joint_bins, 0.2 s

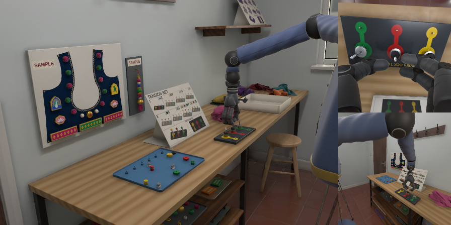R joints 103 61 -122 95 -69 4 31, 736 -550 67, 0 0 -100, -3 100 0, 23, tips 0 -24 158, 15 22 160, -15 21 160. Torso joints 727. Camera 3 915 581, 61 -75 -26, -78 -62 -4

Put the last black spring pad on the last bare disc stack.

133 128 131 131 122 130 125 38 128 128 128 128 128 128 128 128 128 128
